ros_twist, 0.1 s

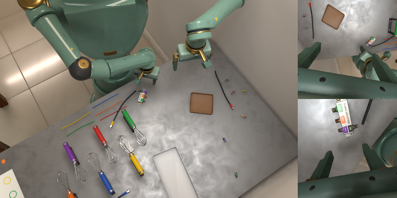R 251 152 74, 0 0 -100, -45 -89 0, 64. L 367 303 372, 0 0 -100, 0 -100 0, 110. Base. Camera 896 43 1337, -40 7 -92, 19 98 0

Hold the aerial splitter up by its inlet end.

right_twist: {linear: {x: 0.000, y: 0.000, z: 0.000}, angular: {x: 0.00, y: 0.00, z: 0.00}}
right_gripper: {position: 0.064}
left_twist: {linear: {x: 0.000, y: 0.000, z: 0.000}, angular: {x: 0.00, y: 0.00, z: 0.00}}
left_gripper: {position: 0.110}
cmd_vel: {linear: {x: 0.000, y: 0.000}, angular: {z: 0.00}}
